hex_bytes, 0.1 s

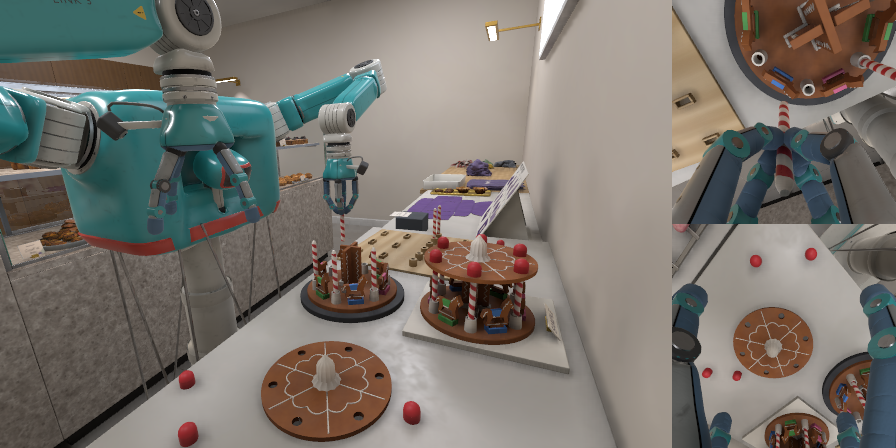R -168 88 412, 0 100 -1, 46 1 89, 126, tips 0 -73 123, 72 0 123, 0 72 123, -72 0 123. L 6 185 799, 0 100 0, -17 0 -99, 4, tips 0 9 123, 9 0 123, 0 -9 123, -9 0 123. Base. Camera 1224, -1 27 96, 100 5 0

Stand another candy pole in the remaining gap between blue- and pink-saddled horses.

8008008008008008000008008008008008008008008008008008008007B5847846800800800FFF800800800800800800800800800800800800800800800
